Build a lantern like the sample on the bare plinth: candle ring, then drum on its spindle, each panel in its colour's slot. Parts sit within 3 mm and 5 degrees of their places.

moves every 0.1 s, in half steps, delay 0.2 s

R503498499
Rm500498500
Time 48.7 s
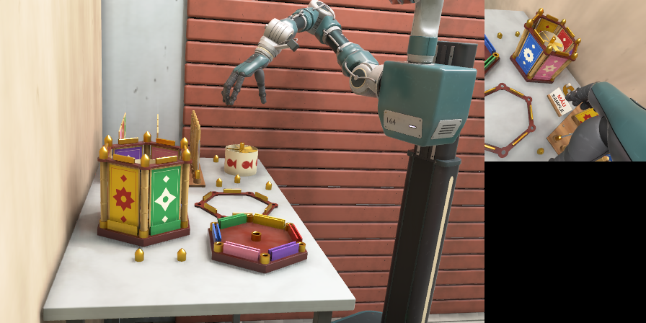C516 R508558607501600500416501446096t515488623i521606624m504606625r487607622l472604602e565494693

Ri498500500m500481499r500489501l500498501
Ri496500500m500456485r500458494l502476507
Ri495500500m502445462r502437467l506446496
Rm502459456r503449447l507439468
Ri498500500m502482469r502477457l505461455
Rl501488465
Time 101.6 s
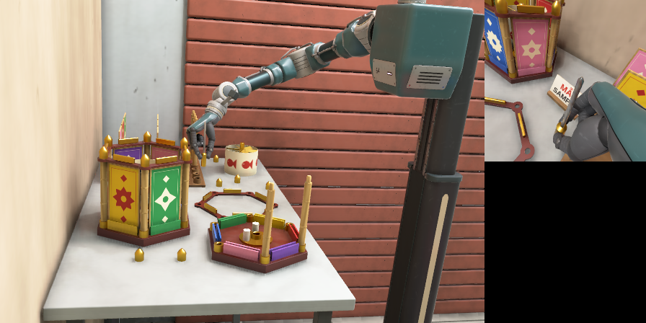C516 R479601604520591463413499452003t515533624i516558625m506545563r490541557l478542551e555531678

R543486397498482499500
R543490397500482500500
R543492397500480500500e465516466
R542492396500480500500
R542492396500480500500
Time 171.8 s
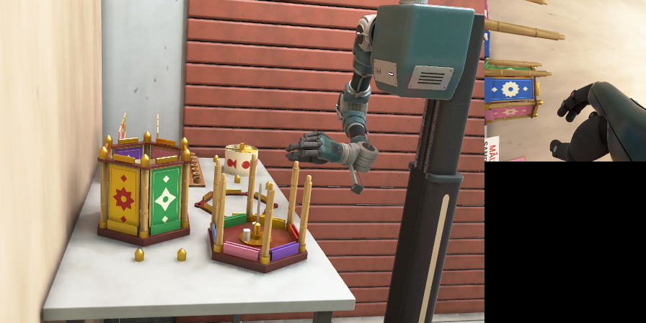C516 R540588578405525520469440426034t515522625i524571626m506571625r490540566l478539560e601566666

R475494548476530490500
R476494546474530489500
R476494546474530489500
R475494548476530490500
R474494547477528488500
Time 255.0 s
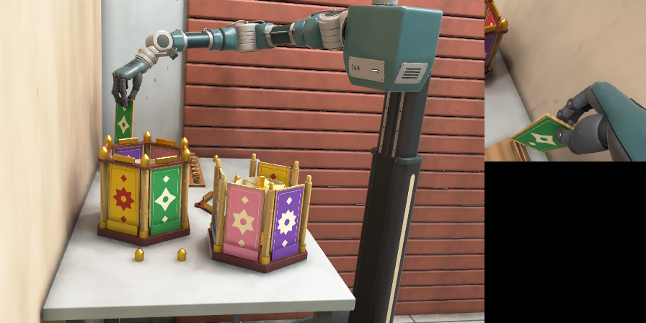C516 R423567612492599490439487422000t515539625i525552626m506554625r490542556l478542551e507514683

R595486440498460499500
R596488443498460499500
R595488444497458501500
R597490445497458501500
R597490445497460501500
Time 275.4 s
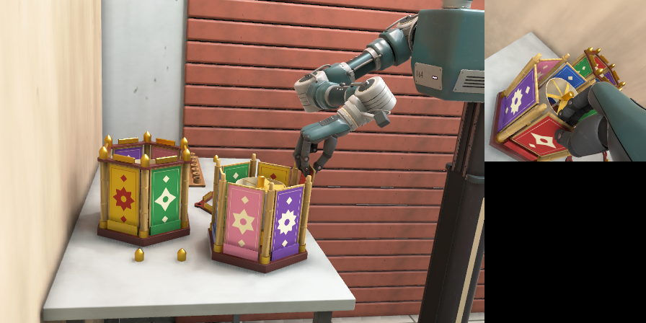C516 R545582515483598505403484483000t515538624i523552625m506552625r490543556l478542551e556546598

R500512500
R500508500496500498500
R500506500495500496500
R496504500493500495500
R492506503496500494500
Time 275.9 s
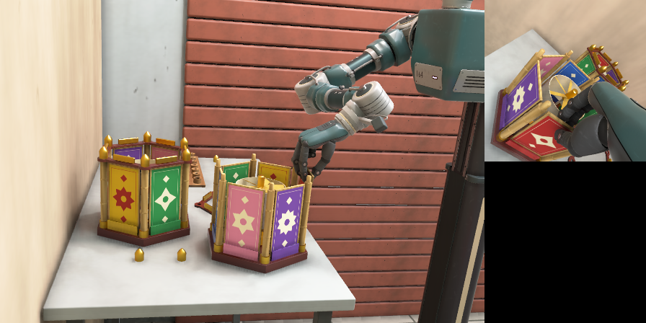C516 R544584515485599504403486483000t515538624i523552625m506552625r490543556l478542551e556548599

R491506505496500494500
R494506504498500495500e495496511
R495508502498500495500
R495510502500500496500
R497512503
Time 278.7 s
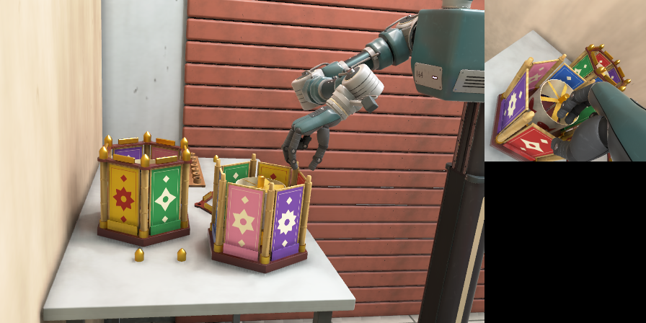C516 R542577517491600501402492483036t515521625i524574627m506571626r490538569l479538561e554545602

Rt501476497m498527498r498568540l492559539
Ri499510497l492562516
Rr501524500l496538498
Ri500503499r500508498l500515494
R500496500t500502501i500494501m500498500r500500499l501487504
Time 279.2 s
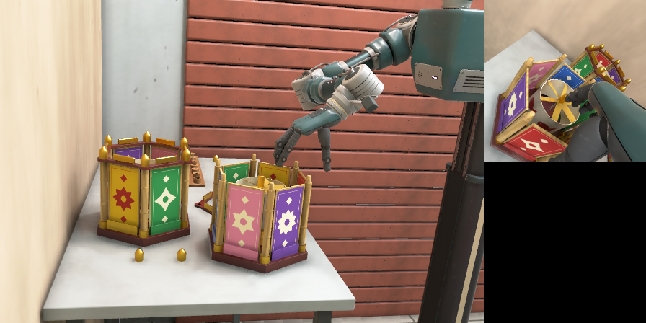C516 R542577517492600501402492483096t516488623i521605624m504606626r488603622l472598605e554545602

R491478507500504500500t499507501i500488501m500492500r500495499l501493503e490484504
R476460516500506500500t500511501i500485501m500488500r500488500l500494503
R454458533499508502500t500513501i500488500m500488500r500488500l500496501
R436470549499510502500i500488500m500488500r500488500l500489501
R426482562500512504500i500488500m500488500r500488500l500485501
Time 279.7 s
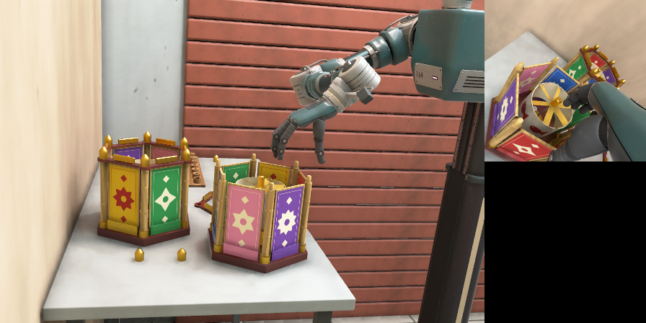C516 R537571520491600501401492487079t515498626i521590625m504594625r488593622l472592608e552541604

R429496572500512504500t500503498i500488500m500488500r500488500l500488500e490486565
R439510578500514504500t500508499i500488500m500488500r500488500l500495500e497494575
R451520586498514504500t500510500i500495500m500488500r500488500l500495500e506504578
R471532590498514504500t499512500i500495500m500493500r500495500l500496500e514512580
R487544592500516504500t500512500i500497500m500495500r500495500
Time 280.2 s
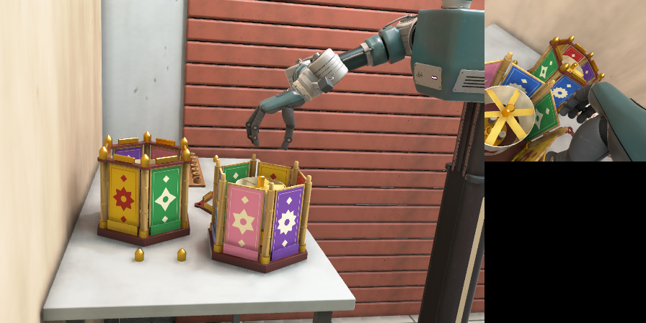C516 R519571539489599502401489498049t515510624i521572625m504576626r488575622l472575609e550539621

R504552588500516504500t500511500m500497500
R517560583501516503500t500503499i500497499m500496499
R527570574501514503500t500501500i500499500m500498500
R532578563501514503500t500502500e537528552
R534586547500514504500t500508499i500497500m500499500e535530536
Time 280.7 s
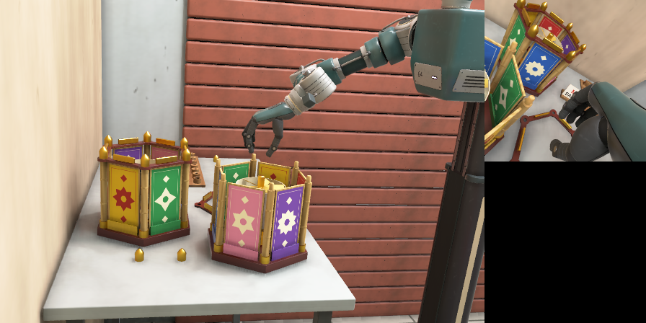C516 R519585561486599503402486511032t515522624i521568625m504569625r488570622l472572609e558546640

R534592534500514504500t500501500i500501500m499500500e535536519
R531600519499514502500t499500500e535542504
R524600510499512502500m500501500e531542493
R516590503501510503500t500499500e526536485
R509574499501508503500e520530484
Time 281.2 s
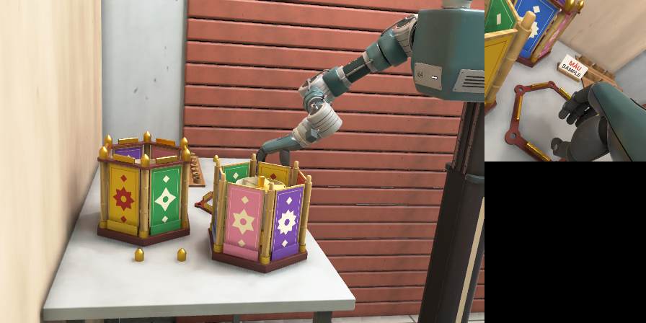C516 R527609570484599504404484523029t515525624i521569625m504569625r488570622l472572609e567555644

R505544498e511516489
hold
hold
hold
hold
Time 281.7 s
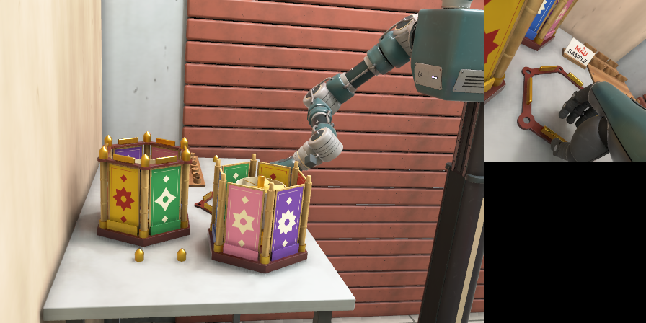C516 R528620570483598505405483527030t515524624i521569625m504569625r488570622l472572609e569559642

hold
R501498498
hold
R501498498
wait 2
R500512500t500504500i500495500m500495500r500495500l500495500
R502524501499500502500
R502530501t500504500i500495500m500495500r500495500l500495500
R503528499t500504500i500495500m500495500r500495500l500495500
R503522499i500495500m500495500r500495500l500495500
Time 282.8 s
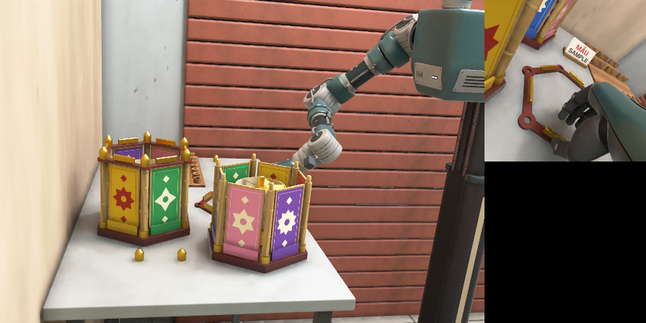C516 R528623570483598505405482527023t515527624i521565625m504565625r488565622l472568609e570561641

R503516499t500503500i500495500m500495500r500495500l501495500
Rt500504500i500495500m500495500r500495500l501495500
Ri500495500m500495500r500495500l500495500
Rt500504500i500494500m500495500r500495500l500495500
Rt500498500i500494500m500495500r500495500l500495500
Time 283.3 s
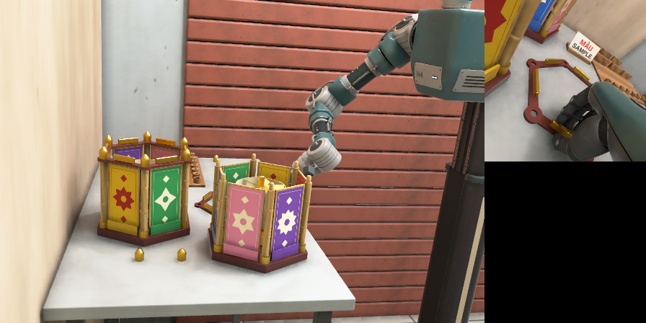C516 R528627570483598505405482527010t515532624i521557626m504557625r488557622l473559609e571562641

Rt500501500i500498500m500499500r500494500l500494500
Rt501509498i500496498m500499499
Rt501518495i499493497m500497498r500498499
Rt502521492i499490495m500496497r501496498
R503500499t502516494
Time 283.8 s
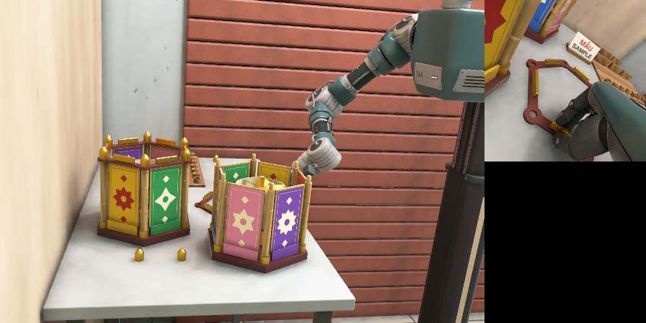C516 R527627570483598504405482527002t515537624i521554626m504554625r487552623l472552609e571562641

R500496500
R500492500
R501484498
R503466499t501516494r500497499
R503448499e485480511
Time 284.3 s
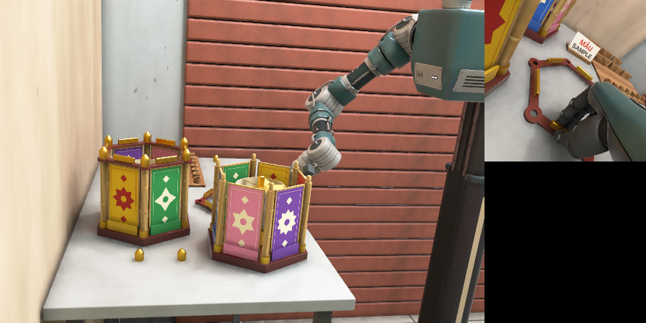C516 R527626570483598504405482527001t516537623i521554625m504553624r488551622l472552609e571561641

R501428503502496501500e481470520
R502414505502492501500e480466526
R502404510500490500500e482462533
R503400514500490500500e483458536
R501398513500490500500e483456534
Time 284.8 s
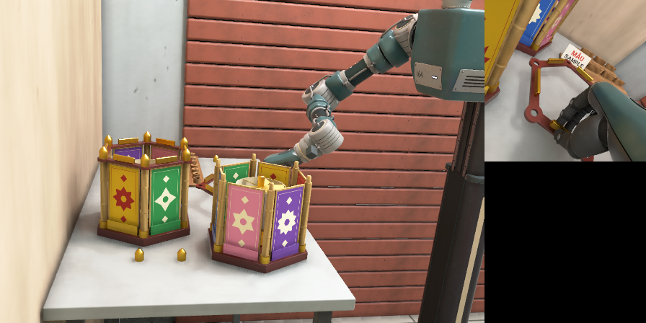C516 R528610571483598504404482523001t516537623i521554625m504553624r487552622l472552609e567554647

R500398511502488501500e483454530
R498398504502488501500e479454524
R496396498502488501500e477454514
R493400486500486500500e475458503
R488404471500486500500e471460488
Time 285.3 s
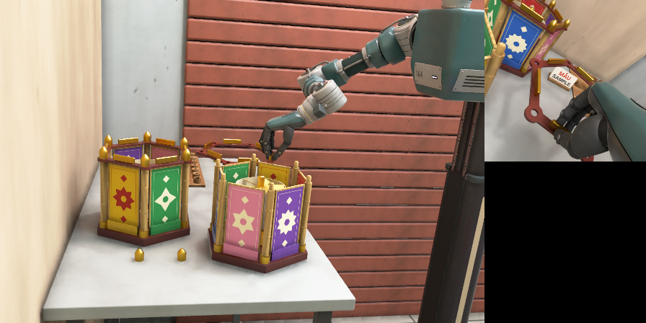C516 R527581574482598502402482512001t516537623i521554625m504553624r487551622l472552609e562543653

R482418449500486500500e464468463
R480432429501486503500e459472444
R483454412501486503500
R488468404499486502500
R501484400500486500500
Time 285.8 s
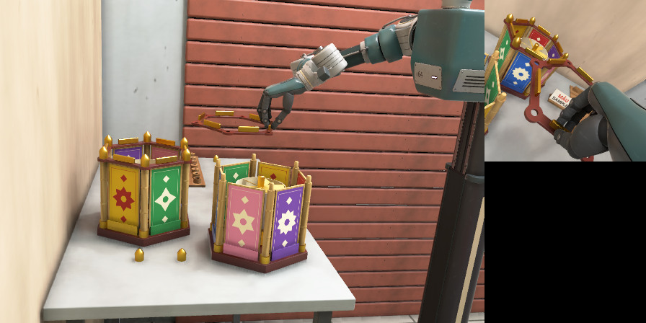C516 R522562560482598500402482500001t516538623i521554625m504553624r487551622l472552609e553535642

R511492401500486500500e480498418
R526502402500486500500e487500418
R538508405499488502500e493504419
R551514411499488502500e499510424
R559518416499488502500e504514428
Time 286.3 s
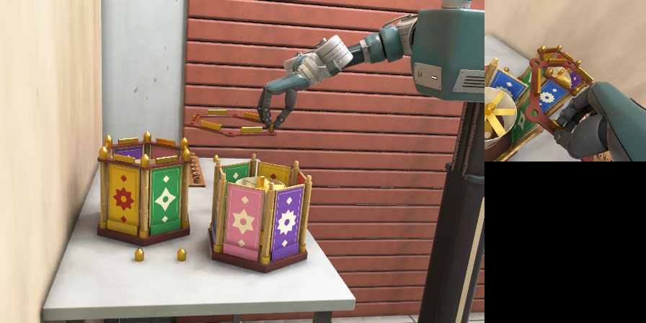C516 R526561535482598498402482488001t516537623i521554625m504553624r487551622l472552609e548535620

R564526425499488502500e510518435
R562536435500490500500
R548544453500492500500
R531544472500494500500
R515528489499496502500
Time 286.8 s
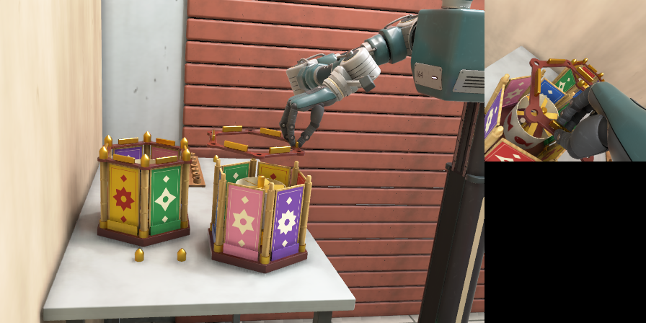C516 R539568519482598497404482480001t516538623i521554625m504553624r487551622l472552609e551540604

R508510497t500516494m500497499r501496498
R503500499
hold
hold
hold
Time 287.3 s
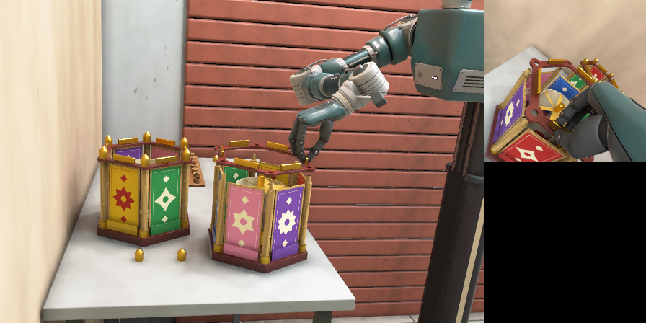C516 R542572516482598496404481478001t516537623i521554625m504553624r487551622l472552609e552542603

R503500499500500500500
hold
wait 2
R502500501500496500500
R502502501500492496500
R502504501500492496500
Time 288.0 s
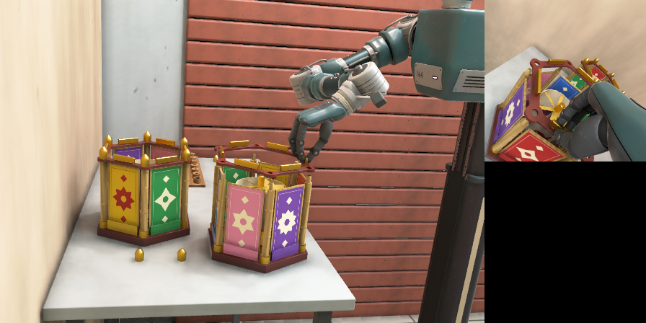C516 R542573516482598496404482477001t516537623i521554625m504553624r487551622l472552609e552542604

R502508501499494497500
R503510499
R503510499500500500500
R501510498
R503510499
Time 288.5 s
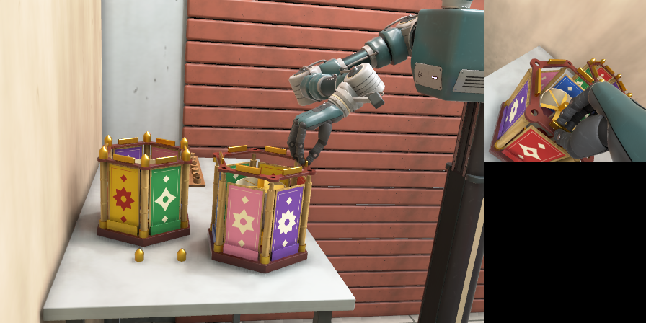C516 R542575516485599495405484473001t516537623i521554625m504553625r487551622l472552609e552543606

R503510499
R503510499
R500510500
R500510500
R503510499e499498502
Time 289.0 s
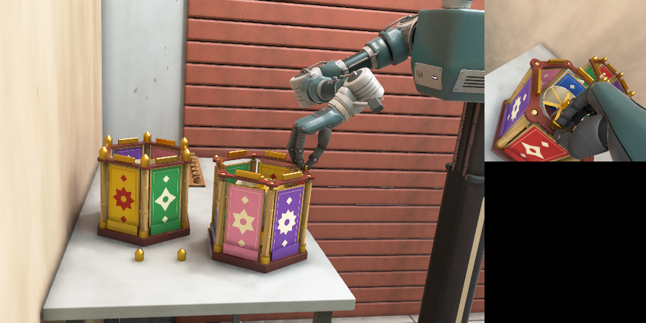C516 R542578516485599495405485473001t516537623i521554625m504553625r487551622l472552609e553544606

R503510499
R503508499t499516494r500497499
hold
hold
Rt499508497i500495498m500498499r501498499
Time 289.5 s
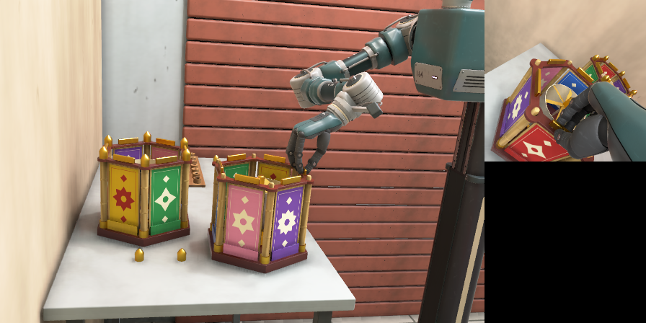C516 R542580516485599495405484473001t516538623i521554625m504553625r487551622l472552609e553544607

R503500499t501500500i500499500m500499500r501500500
Rt500499500i500501500m500501500r500501500l500501500
R503498499t500498500i500502500m500502500r500502500l500502500
Rt500498500i500502500m500503500r500503500l500503500
R503494499t500497500i500503500m500503500r500503500l500504500
R503472499t500490500i500509500m500510500r500511500l500510500
R503452499t499489501i500512500m500513501r500516500l500515500
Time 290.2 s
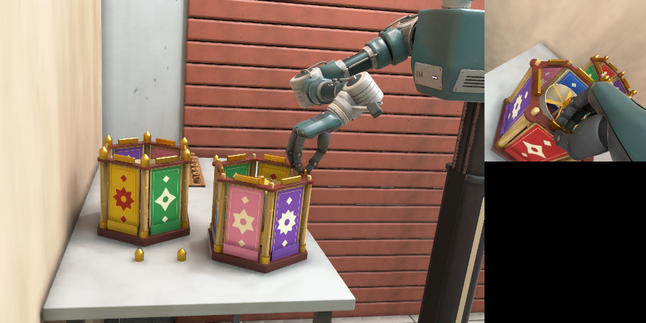C516 R542579516485599495405484473007t516535623i521557625m504556625r487555622l472555609e553544607

R501460498500500500500t499492501r500512499l500512500
R503484499r500507499l501509500
hold
Rr500501500
Rl500501500
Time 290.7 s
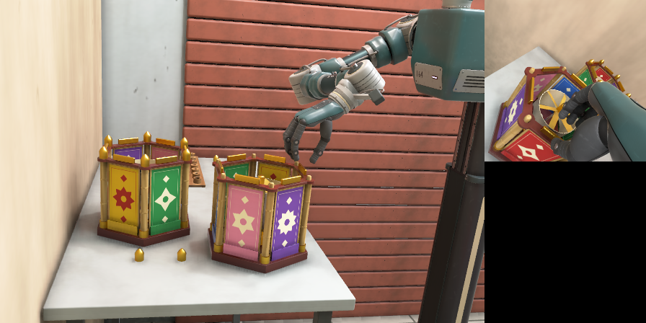C516 R542573516485599495405485473030t515524625i521569626m504569626r487570621l473571609e552542606

Rt500496501i500505501m501496497r500499500
Rt500485502i498517502m501483486r501489495l501495499
Rt500473501i496527501m502475467r502472475l505477488
Rt500470498i495526498m502482462r502473458l507467469
Rt500478496i496519496m502492466r502484455l504476459
Rm501498484r501496473l501491465
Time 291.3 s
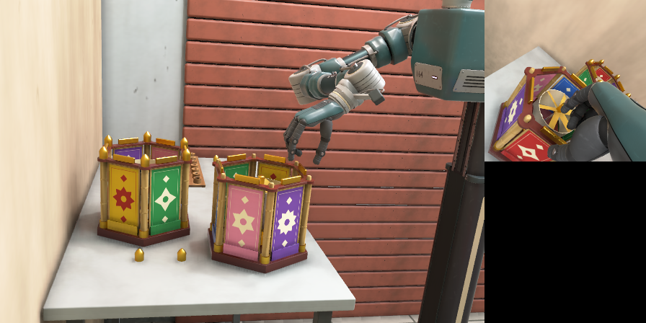C516 R542573516485599495405485473057t515499626i517596627m506545594r489543596l478548596e552542606

Rm500498493r500500490l500499483
Rm500500496r500500498l501500496
Rr500501496l500501497
Rl500501497
Rr500500498
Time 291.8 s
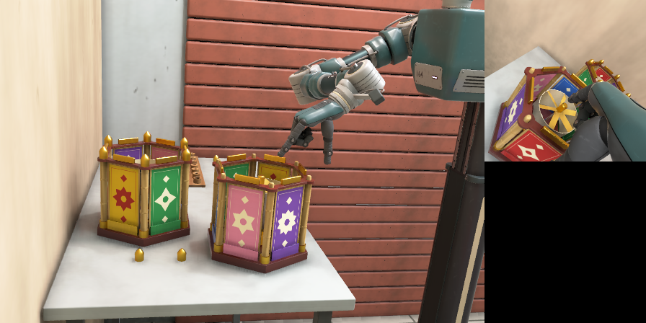C516 R542573516485599495405485473071t515488623i515605624m506543575r490540569l479538562e552542606

Rr500500499
hold
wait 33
R501476513500502500500t500509502i500497501
R499456532501504498500t500514502i500492502e486480522
R497452564501506498500t500516501i500488501e485478550
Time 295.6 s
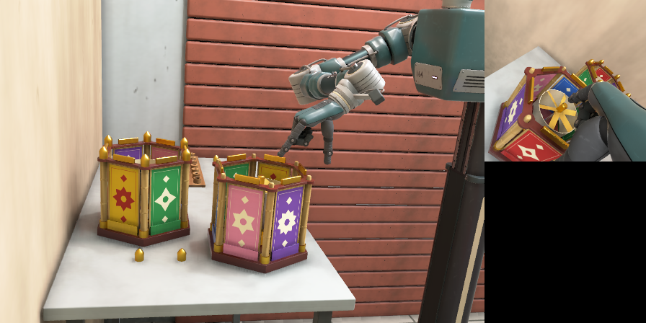C516 R542571517486599495405485473070t515489623i515605624m506544574r490540566l479539560e552542606

R495468589502508496500t500512500i500488500e492490577
R493492605502508496500t500510500i500490500e502500594
R492516607502510496500t500512500i500488500e512508605
R493534605502510496500t500513500i500487500e522512607
R493544599502510496500i500489500e531512606
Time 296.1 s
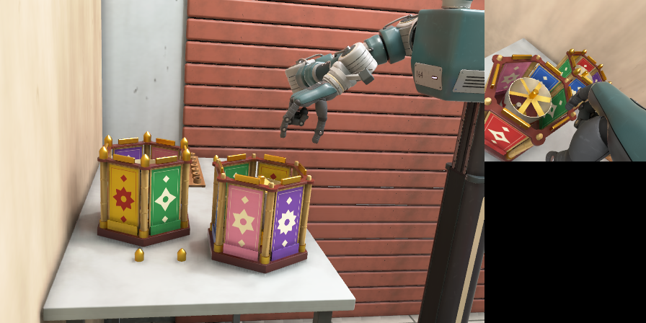C516 R540567542488599496403488481036t515513625i515584626m506544574r490540566l479539560e551540625

R494550597502510496500t500502500i500495500e536508604
R492550596502512496500t500501500i500495500e542502602
R491550598502512494500t500499500i500498500e548498603
R492548601500512494500t501507499i501491499m500500499r500500499l500500499e555492601
R492546601500512496500t500502500i500498500m499500500r500501500e557484598
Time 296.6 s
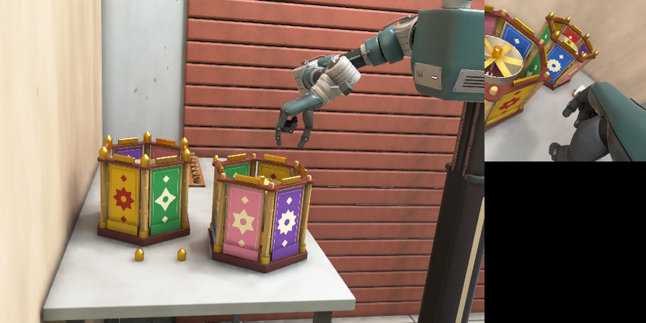C516 R537579568492600498401492490025t515519625i515574625m506544574r490540566l479539560e560541652

R490546600502512496500t501509499i501491499m500500499r500500499l500500499e559478592
R490546600502512496500t500498500i499503500m500500501r500500501l500500501e560472584
R490546600502510496500
R491550598502510496500
R489552598502512496500
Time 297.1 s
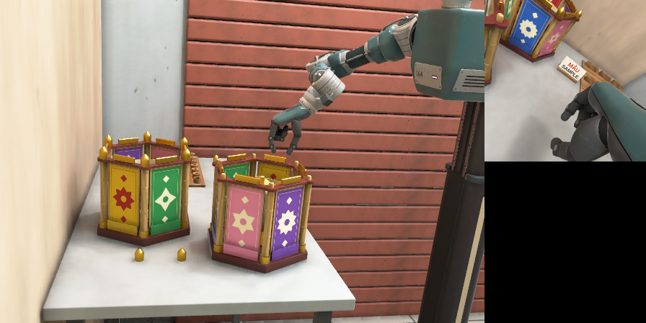C516 R534592594496600499400496500021t515521624i515572625m506543574r490540566l478539560e575536674

R491556594500512496500l501500500
R492562590500510496500
R494572582501508498500
R494580571501508498500
R496580550501508498500e510506502
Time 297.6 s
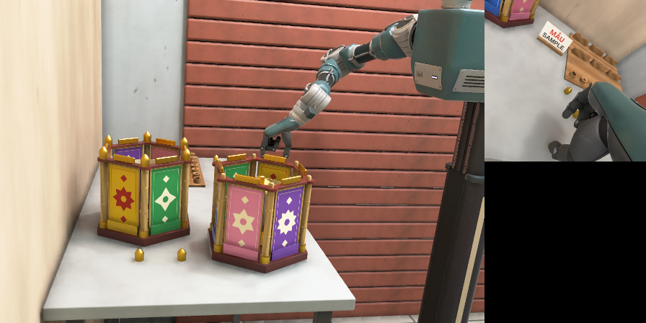C516 R531608617499600500400499509023t515520624i515573625m506544574r490540566l479539560e588530686

R498572530501506498500
R500544511
hold
hold
R503498499
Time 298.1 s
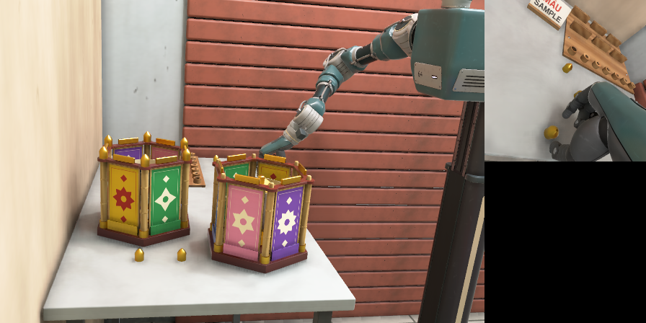C516 R531620623500600500401500512023t515520624i515573625m506544574r490540566l479539560e589533686

R501500498t500502500i500498500
R501512498t500505500i500496500
R501522498
R501528498500502500500t500504500i500496500
R501528498t500503500i500496500
R502522496t500503500i500496500
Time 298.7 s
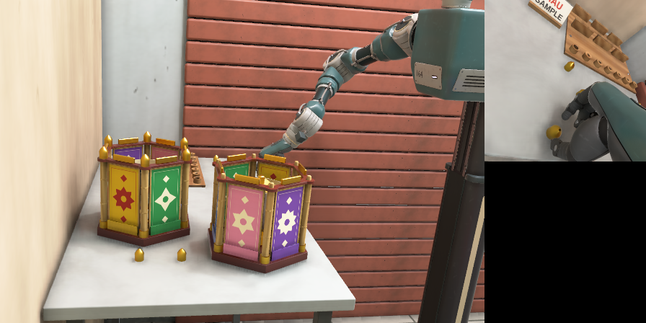C516 R530624623500600500401500513016t515525624i515569625m506543574r490540566l479539560e589535684

R503514499t500503500i500496500
R503506497t500504500i500496500
Rt500504500i500496500
Rt499504500i500496500
Rt499504500i500495500
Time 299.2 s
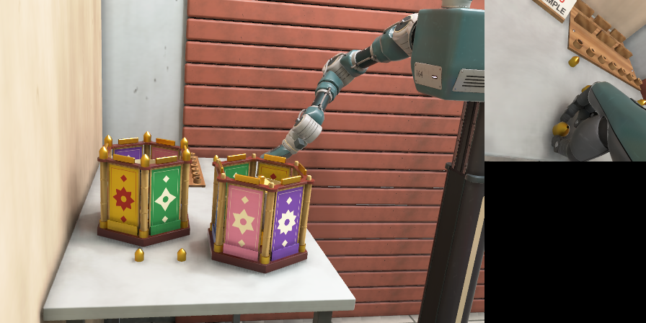C516 R530628623500600500401500513008t515530624i515563625m506543574r490540566l479539560e589537683

R503498499t500501499i500498499
R503496499t501506498i501493498m500500498r500500498l500500498
R503490499t502512496i502488496m500500497r500500497l500500497
R501480498t502514496i502487496
R500458494502494501500t502514496m500500497r500500497l501500497
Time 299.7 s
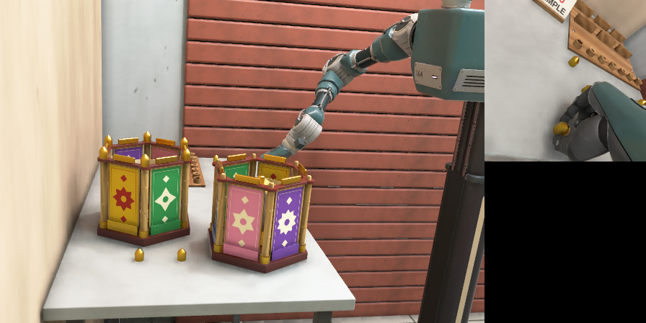C516 R531627623500600500401500513006t515531624i515561625m506544573r490540565l479539558e589537683

R503434484502488501500m500500497r500500497
R502414464500482500500m500500497l501501498
R505410441500478500500m500500497r500500497l500500498
R506416424500474500500e476480496
R509424412500470500500m500500497r500501497l500500498
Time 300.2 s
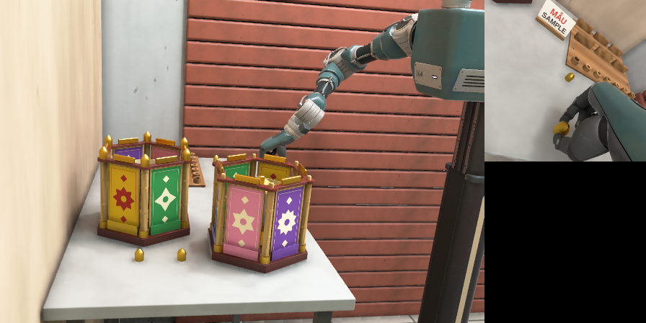C516 R531611616500600500400500502005t515532624i516561625m507544569r490540561l479540555e588531686

R507430405500470500500
R508434404500468500500m500500497r500501498l500501498
R508436404500468500500
R508436404500468500500m500501497r499501498e447498460
R506436403498468499500
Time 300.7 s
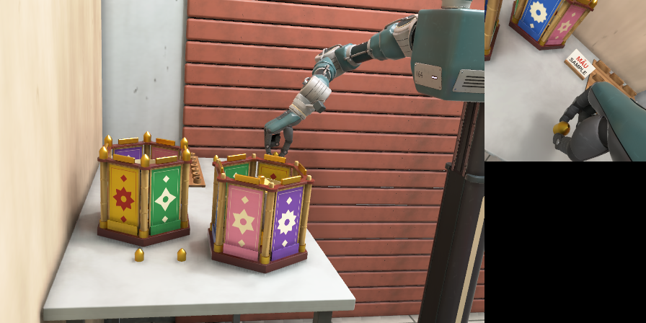C516 R532593593499600501403500475005t515532624i516561625m507544565r490541557l479540552e578531679

R506434403500466500500r499501499l500501499
R508434404500466500500
R510434404500466500500
R508438404498468499500e444482437
R510444400500468500500e443480428
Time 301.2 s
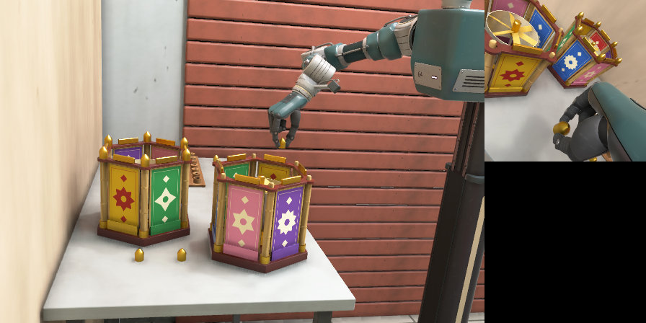C516 R534575567500600500416500445006t515532624i516561625m507545563r490542556l478541551e563530665

R512456394500470500500e446486421
R515470391500472500500e452492413
R517496392498474499500
R518518399498476499500
R517536425499480502500
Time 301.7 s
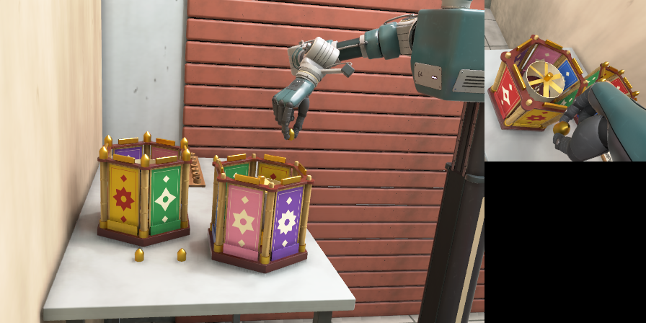C516 R537567543500600500431500427006t515532624i516561625m507545563r490542556l478541551e550527644

R511540453499486502500
R506528481
hold
R503500499
hold
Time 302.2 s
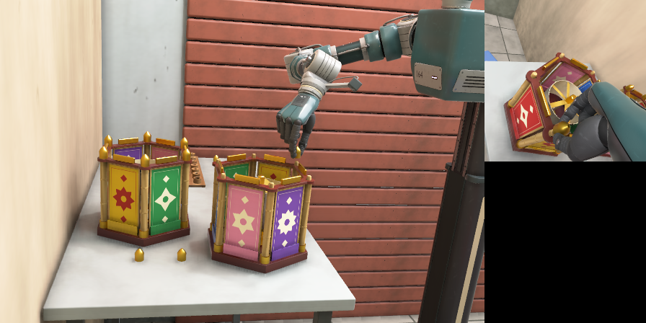C516 R539574532500600500439500421006t515532624i516561625m507545563r490542556l478541551e549532635

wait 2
R503500499
R503502499502500501500t503513496r500501500
R505506498504500500500
R505508498
R505510498
R503510499
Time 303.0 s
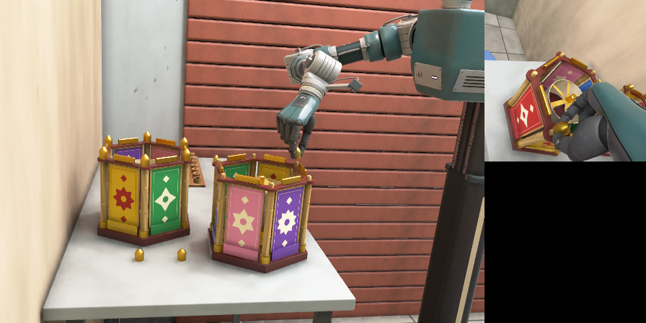C516 R540576531500600501439501421006t516532624i515561625m507545563r490543556l478541551e549532634

R503510499
R503510499
R503510499
R501510498
R501508498
